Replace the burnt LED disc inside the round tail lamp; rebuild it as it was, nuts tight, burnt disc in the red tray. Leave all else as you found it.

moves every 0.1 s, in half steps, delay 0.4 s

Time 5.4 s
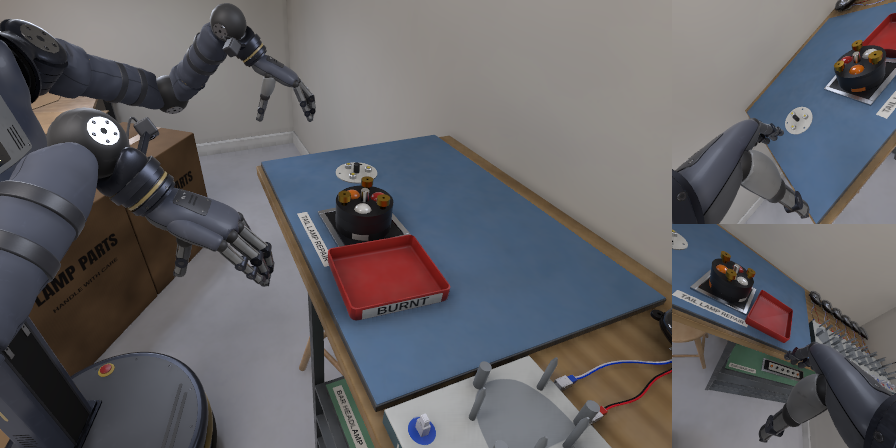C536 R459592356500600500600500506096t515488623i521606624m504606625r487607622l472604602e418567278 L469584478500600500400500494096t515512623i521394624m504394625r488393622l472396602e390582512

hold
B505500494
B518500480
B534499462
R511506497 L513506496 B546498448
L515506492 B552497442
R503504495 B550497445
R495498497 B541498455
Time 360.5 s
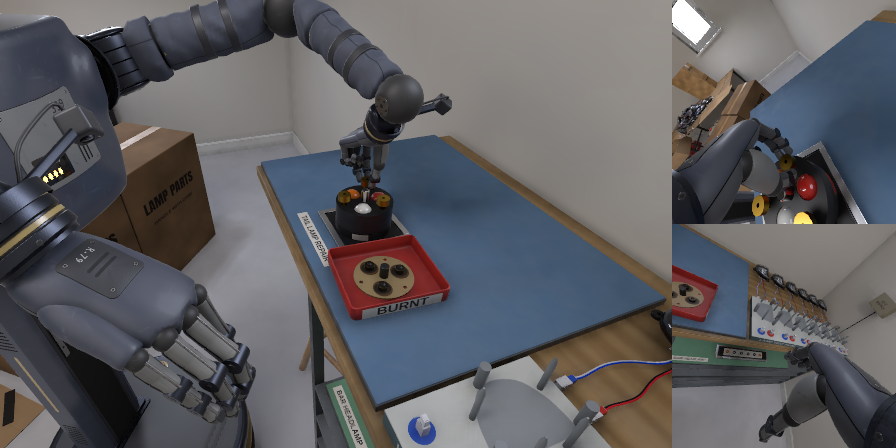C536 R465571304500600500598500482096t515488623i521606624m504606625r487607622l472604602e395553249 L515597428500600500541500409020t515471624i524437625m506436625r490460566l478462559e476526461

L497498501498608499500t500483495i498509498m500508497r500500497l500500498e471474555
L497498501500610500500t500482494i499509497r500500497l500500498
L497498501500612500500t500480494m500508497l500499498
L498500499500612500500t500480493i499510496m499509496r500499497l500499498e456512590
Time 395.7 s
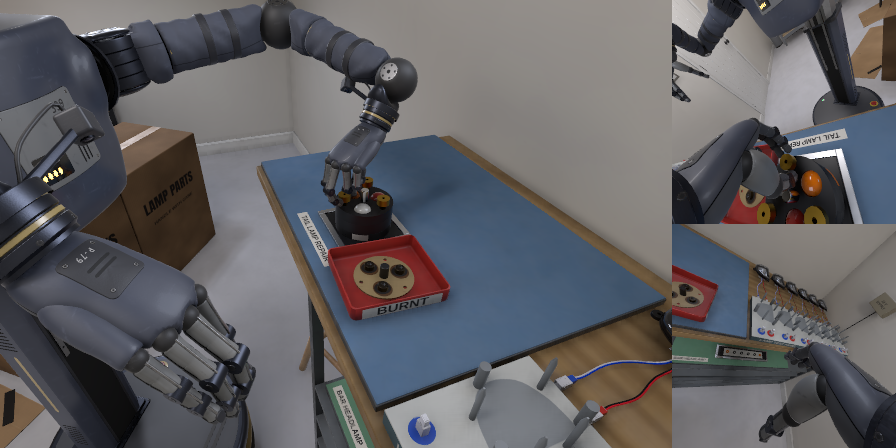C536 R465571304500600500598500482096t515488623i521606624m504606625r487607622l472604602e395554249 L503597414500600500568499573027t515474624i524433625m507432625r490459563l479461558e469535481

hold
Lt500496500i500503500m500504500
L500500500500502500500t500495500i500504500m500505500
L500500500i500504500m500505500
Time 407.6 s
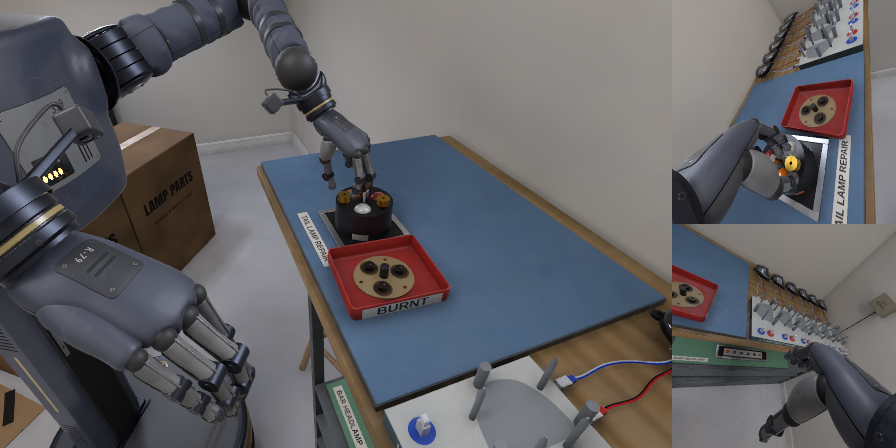C536 R465571304500600500598500482096t515488623i521606624m504606625r487607622l472604602e395554249 L503594414500600500412500547031t516476624i524430625m506430625r490460566l479461559e453525499

Lt500507501i501495501
Lt500503501i500498500m500499500
hold
Lt500496500i500504500m500505500
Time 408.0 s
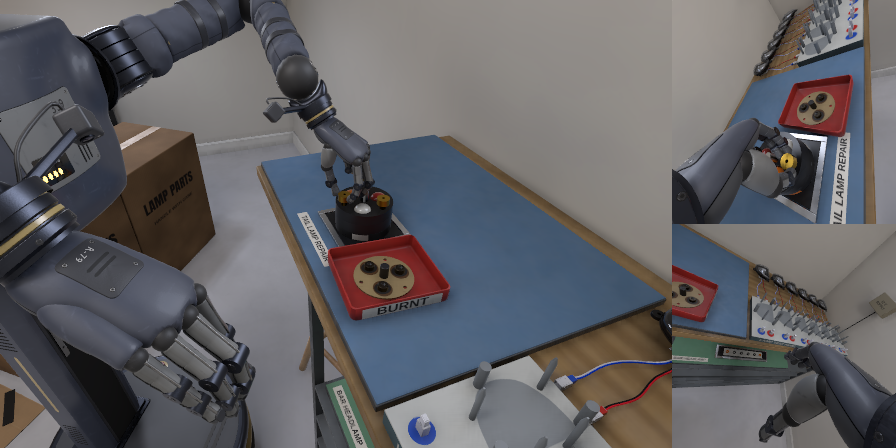C536 R465571304500600500598500482096t515488623i521606624m504606625r487607622l472604602e395554249 L503597414500600500412500547020t515470623i523435624m506435624r490460564l478461558e453526498

Lt500494500
L500500500500502500500t500494500i500504500m500505500
Lt500498500m500501500
L500500500500500500500t501493498i499503499m500504498l501500499
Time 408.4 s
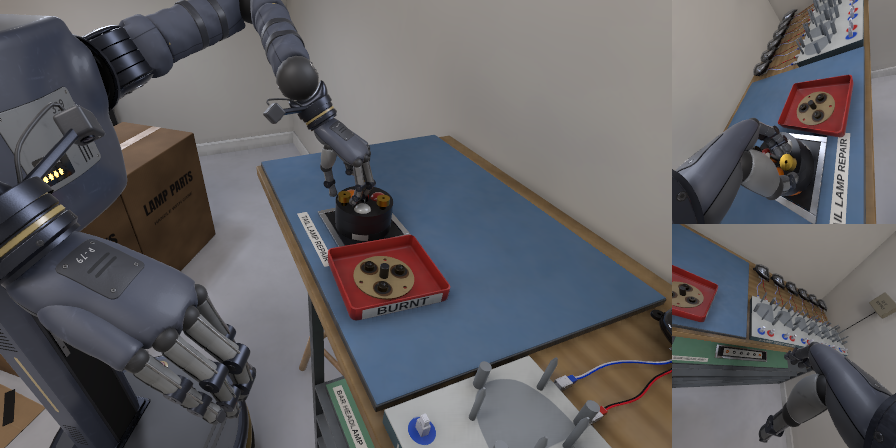C536 R465571304500600500598500482096t515488623i521606624m504606625r487607622l472604602e395554249 L503597414500600500412500547031t515476625i524431625m506431625r490460566l478461560e453526498

Lt502482494i499508498m500509496r500500497l500500497
L500500500t502481494i499508498l501500497
Lr500500497
Lt501481494i499509498m499510497r500500497l501499498
Lt501480493i499509497l500500498
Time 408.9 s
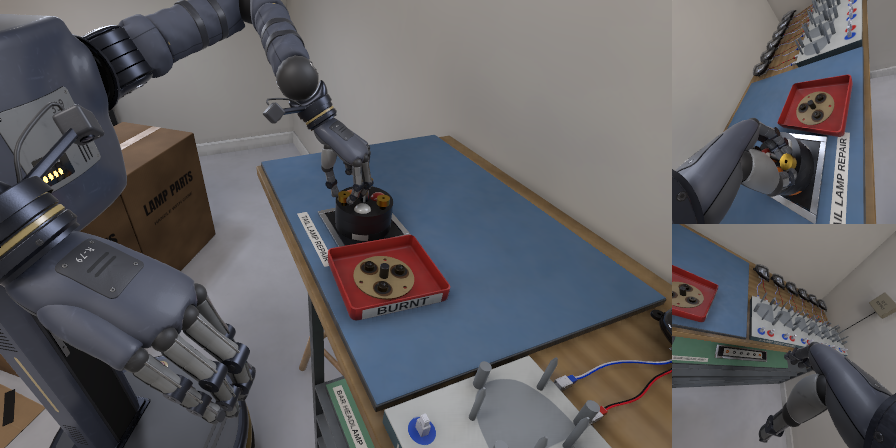C536 R465571304500600500598500482096t515488623i521606624m504606625r487607622l472604602e395554249 L503597414500600500412500547019t515470624i523436625m506437625r490460566l479461559e453526498

Lt502480493m499510496r500500497l500500498
L500500500500506500500t502482494i499508497m500509496r500500497l500500498
L499500502500528500500
L501500503500552500500t502483495i499507498m500508497r500499498l500499498
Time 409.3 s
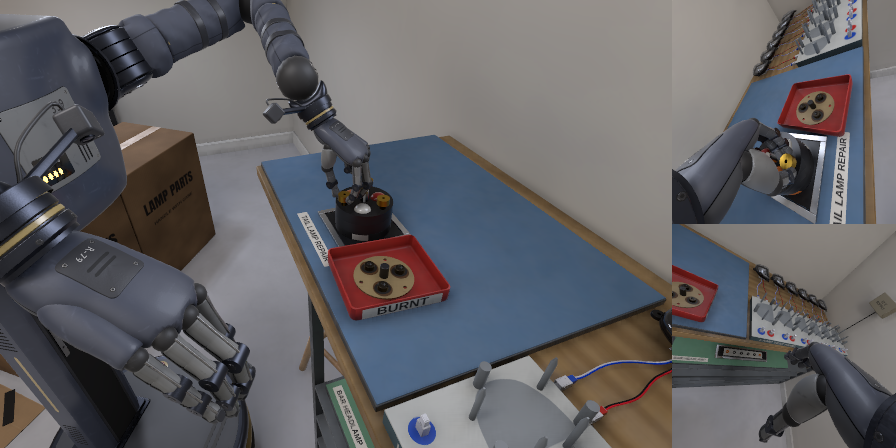C536 R465571304500600500598500482096t515488623i521606624m504606625r487607622l472604602e395554249 L503597414500600500412500548017t515469624i524437625m506438625r490460562l479460556e453526498

L501500503500556500500e488498510
L500498500498534499500t498484495m500506498r500499498l500499498
Lt496483494i498510497m500506497
L498498499500502500500t495484495r499499499l500499499
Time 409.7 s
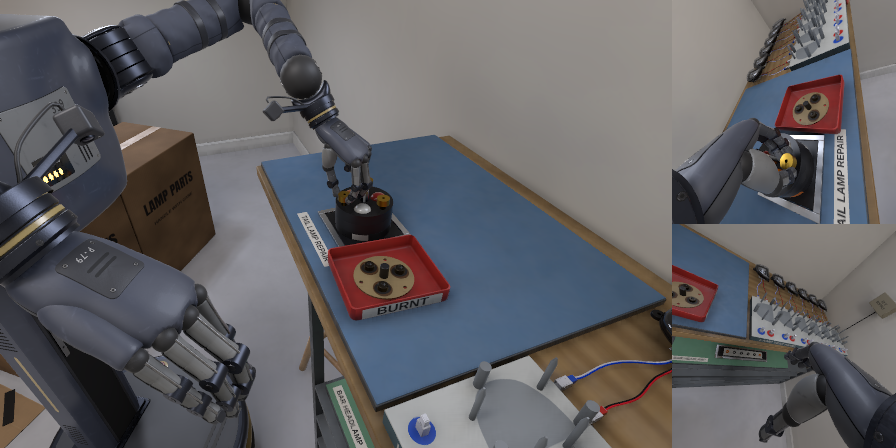C536 R465571304500600500598500482096t515488623i521606624m504606625r487607622l472604602e395554249 L503597414500600501419499559016t517469624i524437625m506438625r490460559l479460554e452526499

Lt494485495m500505498
Lt494486495r500498499
Lt494486495
L500500500500502500500t494486495
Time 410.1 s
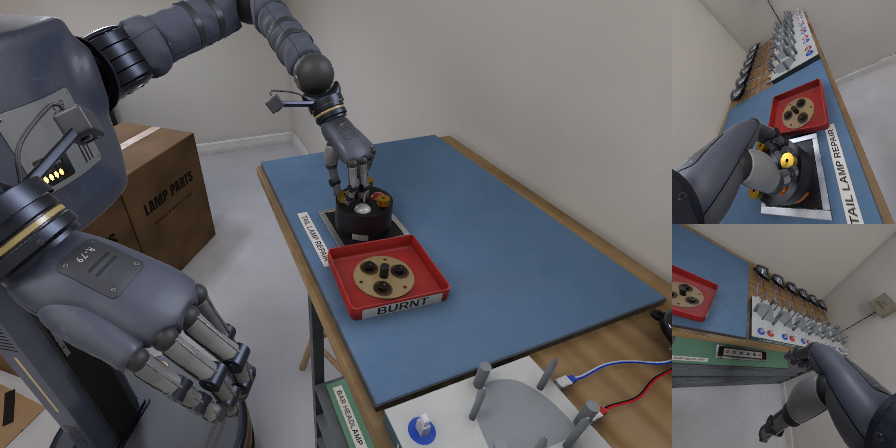C536 R465571304500600500598500482096t515488623i521606624m504606625r487607622l472604602e395554249 L503597414500600500433500575016t519468624i523436625m506439625r490459556l478458551e451526501

L500500500500522500500t494486495i499509497
L500500500500548500500e505528503
L500498500500546500500
L498498499t493485495i499510497
hold
L496498498500502500500t492484494i499511497
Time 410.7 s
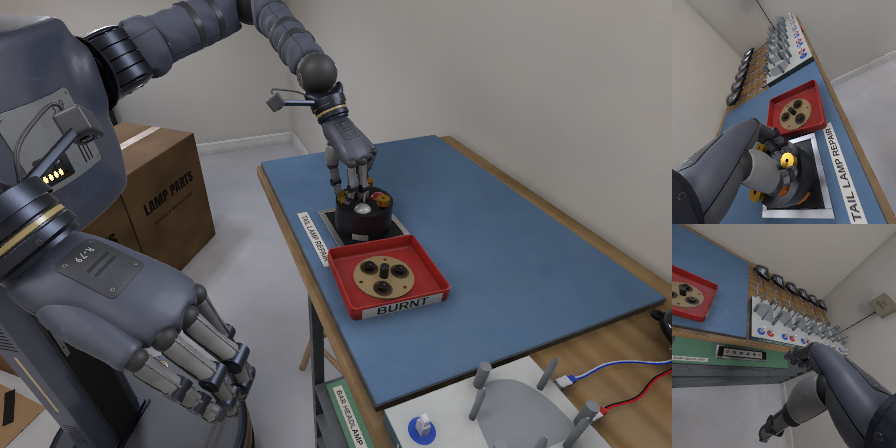C536 R465571304500600500598500482096t515488623i521606624m504606625r487607622l472604602e395554249 L503597414500600500442500581016t518468624i523436625m505440625r490457556l478458551e451527501

Lt491485494
hold
Lt494487496i498510497
Lt495493498i499505499m501502499
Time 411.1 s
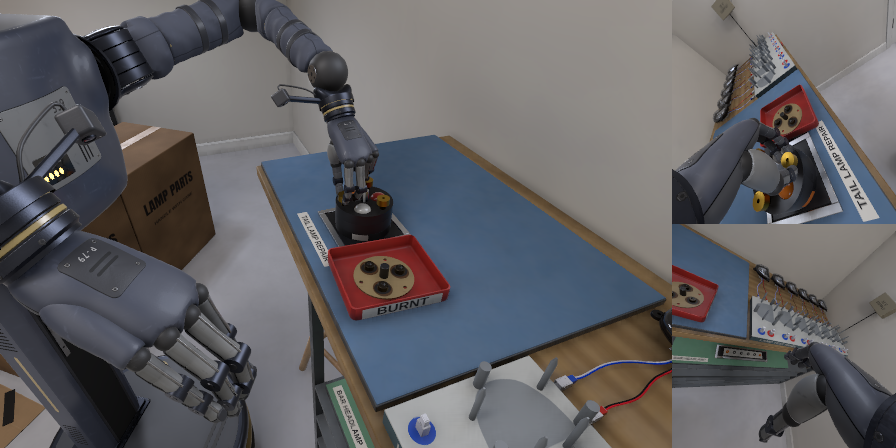C536 R465571304500600500598500482096t515488623i521606624m504606625r487607622l472604602e395554249 L504597415500600500454500589015t519468624i524435625m505440624r490457556l478458551e452530501

Lt500501500i500499500m500499500
L496498498500500500500t500501500i500498500m500498500
Lt500502500i500497500m500497500
Lt500503500i500497500m500496500
Lt500503500m500496500
Li500499500m500497500
L500494500
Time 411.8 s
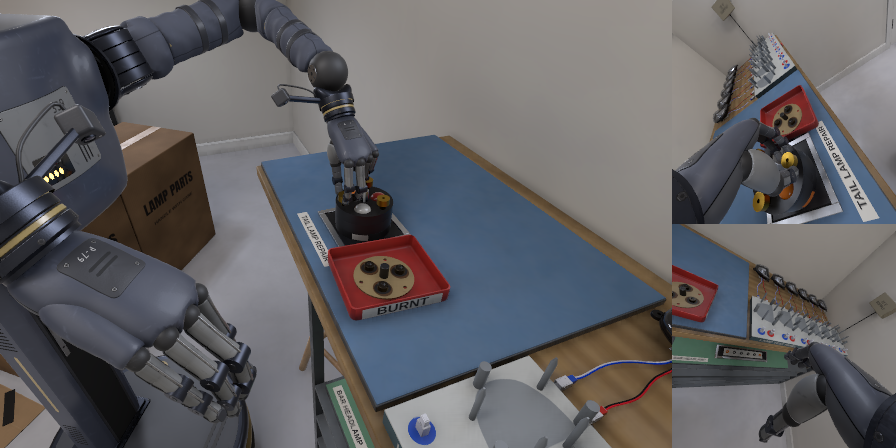C536 R465571304500600500598500482096t515488623i521606624m504606625r487607622l472604602e395554249 L503597415500600500454500589019t519470624i524433625m505439625r490457556l478458551e451530501

L502480501t498502500m500497500r500502504l501502502
L510464512t497502500m501497500l500501503
L525456534t497502500r500502507l500502505
L542464553m501499501l500501504
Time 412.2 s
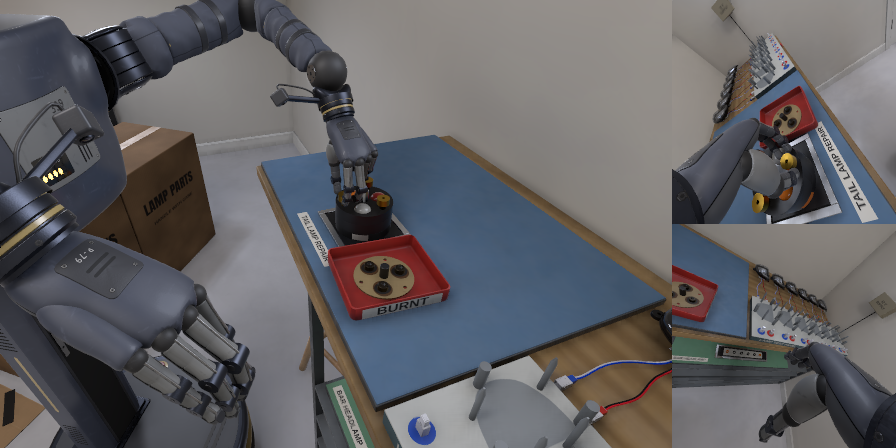C536 R465571304500600500598500482096t515488623i521606624m504606625r487607622l472604602e395554249 L503597414500600500455500589025t519473624i524431625m505434625r490457556l478458551e451530501

L554486564r500500504
L546506558t499501500r500500502l500500502
L526516532r500500502
L509516509l501500502e500500500
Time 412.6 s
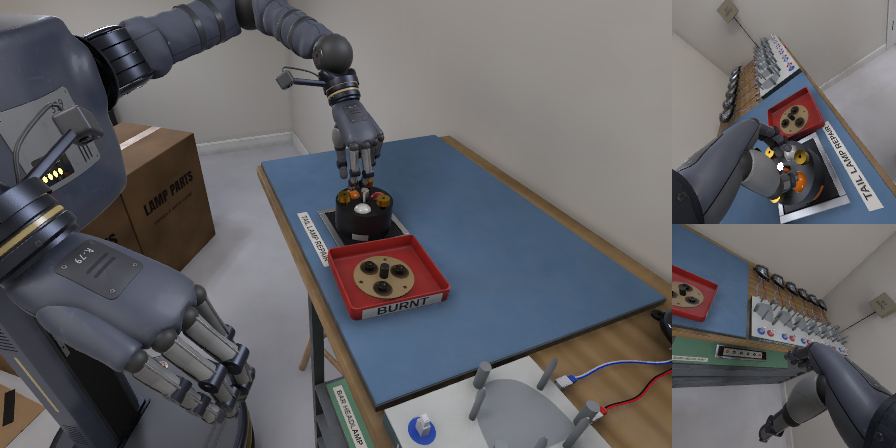C536 R465571304500600500598500482096t515488623i521606624m504606625r487607622l472604602e395554249 L507589419500600500455500589028t516475624i524431625m506431625r490460562l478460555e450530503

L502510501
Lr500500501
hold
hold
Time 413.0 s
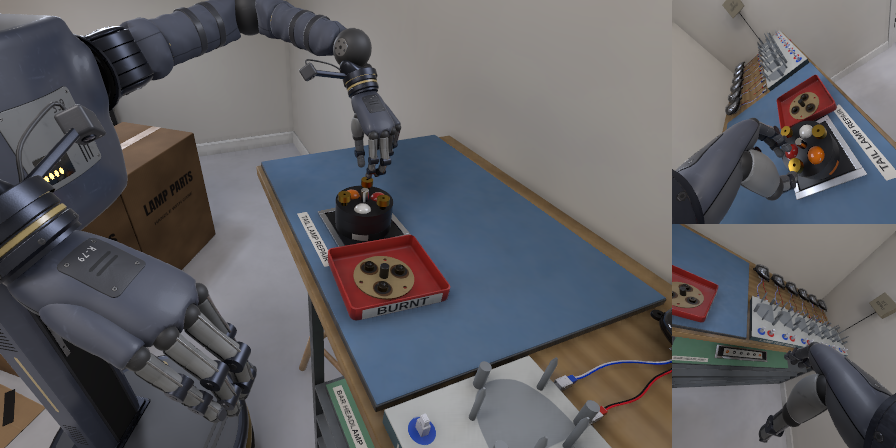C536 R465571304500600500598500482096t515488623i521606624m504606625r487607622l472604602e395554249 L515590428499600500455500589029t515475624i524431625m506431626r490460565l478460558e448533504

L500514500
L500524500
L500526500
L500520500
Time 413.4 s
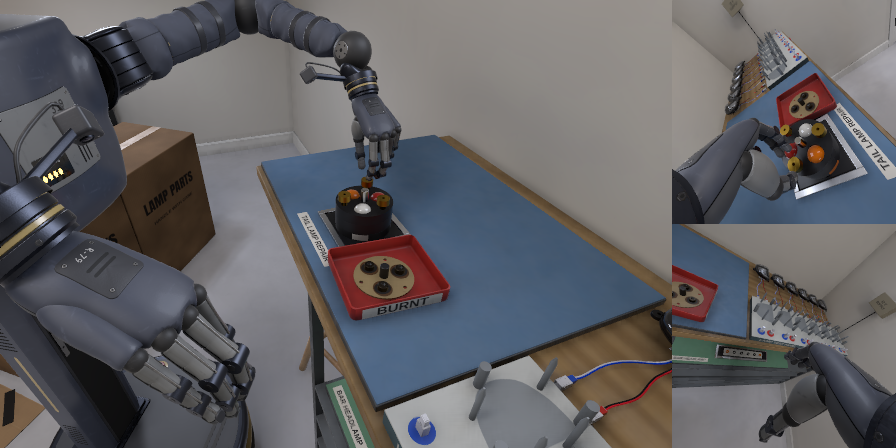C536 R465571304500600500598500482096t515488623i521606624m504606625r487607622l472604602e395554249 L515591429500600500455500589030t515475624i524431625m506431626r490460566l479460559e449532504

L500514500
L500508500
hold
hold
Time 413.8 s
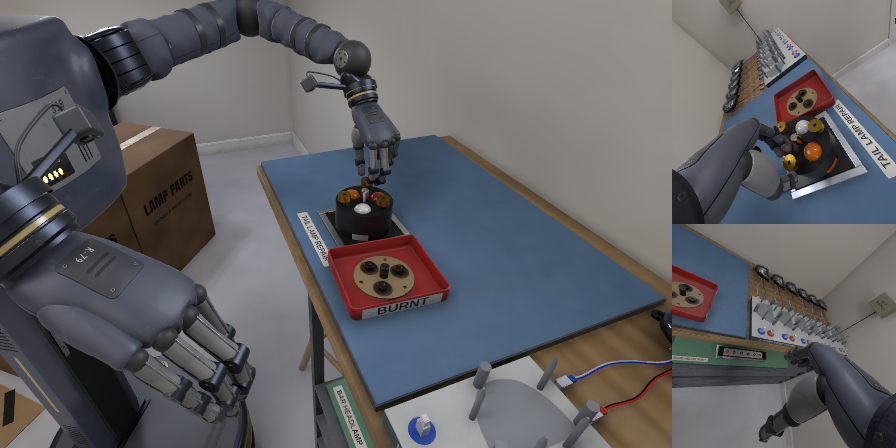C536 R465571304500600500598500482096t515488623i521606624m504606625r487607622l472604602e395554249 L515596429500600500455500589030t515475624i524431625m506431626r490460566l479460559e449534504

hold
Lt500496501i500505500m500506500
L500500500500502500500
Lt500496500i500505500
L500500500500500500500i499501500m500502499
Lt500490497i499505499m500505498r500500498l500500499
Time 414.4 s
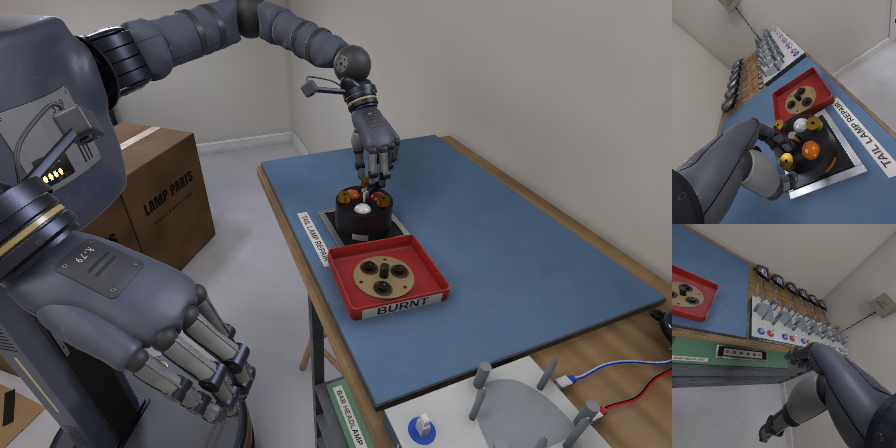C536 R465571304500600500598500482096t515488623i521606624m504606625r487607622l472604602e395554249 L515597429500600500455500589030t515475624i524431625m506431626r490460566l479460559e449534504

Lt501481494i498509497m500509496r500500497l500500497
Lt502474490i498513495m499512494
Lt503477491r500500497l501500498
Lt503477492i498513496r500500497l501499498
